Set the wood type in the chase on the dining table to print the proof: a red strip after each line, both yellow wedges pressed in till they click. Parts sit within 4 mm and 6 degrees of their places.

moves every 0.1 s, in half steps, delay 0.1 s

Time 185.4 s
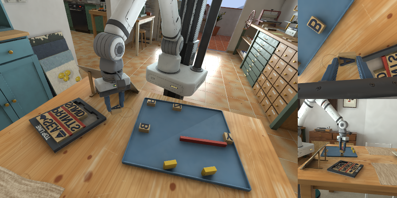C536 R470590355501600501418502442041e510475417

R386518505501470502500
R395532504501472502500
R411542503501476502500
R435544502498482501500
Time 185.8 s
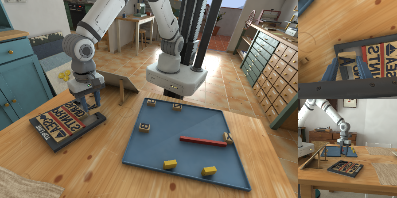C536 R448595357501600501432502426041e497482415

R460542500498488501500
R483528499
hold
hold
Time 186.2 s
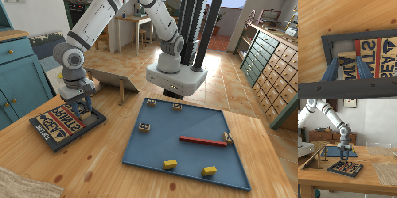C536 R440601357501600500438501422041e490488412

hold
R501518497
R501532497
R499538498
